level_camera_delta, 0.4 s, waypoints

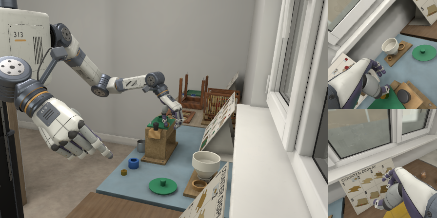R -119 231 502, 61 71 35, 49 0 -87, 40, tips 15 9 124, 15 85 125, 6 44 74, -10 40 66, -22 39 59. L 51 402 1132, 0 100 0, -86 0 51, 34, tips 18 -24 124, 24 -73 125, 6 -72 125, -10 -40 66, -21 -39 60. Base. Camera 585, 1 28 96, 100 -5 0

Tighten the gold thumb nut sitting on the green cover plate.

R500500500500500500499t500500500i500500500m500500500r500500500l500500500 L499488504500493500494t498495499i499504499m500502499r500500498l500500498 B500500500
